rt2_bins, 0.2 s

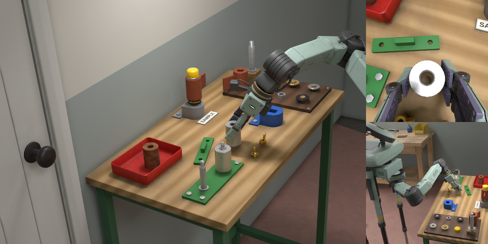R 649 182 55, 50 21 -84, 40 -92 0, 43. Base. Camera -223 1352 867, 59 -65 -47, -76 -64 -7

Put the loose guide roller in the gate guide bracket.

0 127 128 137 128 128 128 183 128 128 128
